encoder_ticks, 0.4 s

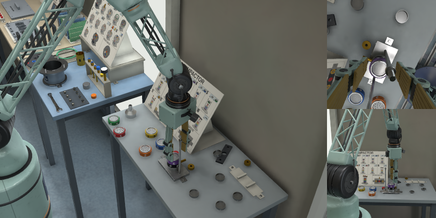R joints 22 33 120 0 27 -128, 626 -244 966, 0 0 -100, -97 -26 0, 67. Torso joints 152. Camera 6 -1200 2047, 40 68 -61, 86 -51 0
2302,2422,3413,2052,2357,593,67,152

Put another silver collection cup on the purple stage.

2354,2443,3386,2050,2363,543,50,152
